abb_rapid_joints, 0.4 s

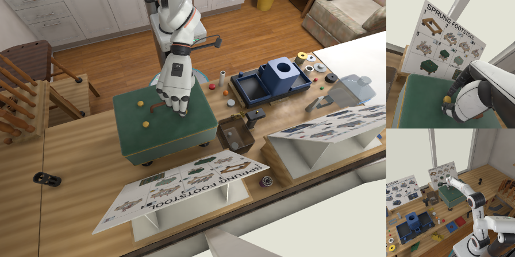R joints 8 21 92 -41 33 37, 763 -141 248, 10 -6 -99, 86 -49 12, 8, tips 23 46 177, 22 86 178, 9 64 92, -14 60 81, -31 59 74. Torso joints 515. Base. Camera 1123 -218 798, -44 13 -89, 33 94 -2
MoveAbsJ [8.0,21.2,92.4,-41.2,33.4,36.8], vmax, fine, tool0;
g_MoveTo 7.7;
Set_thumb [22.5,45.8,176.6];
Set_index [22.0,86.1,177.9];
Set_middle [9.3,63.7,91.8];
Set_ring [-14.4,60.3,81.3];
Set_little [-30.9,58.9,73.7];
Set_torso [515.2];
Set_base [0.0,0.0,0.0];

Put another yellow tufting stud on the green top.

MoveAbsJ [8.0,21.2,92.4,-41.2,33.5,36.8], vmax, fine, tool0;
g_MoveTo 5.9;
Set_thumb [23.4,45.9,176.6];
Set_index [22.0,85.1,177.9];
Set_middle [9.1,63.7,91.8];
Set_ring [-14.7,60.3,81.4];
Set_little [-30.4,58.9,73.6];
Set_base [0.0,0.2,0.0];
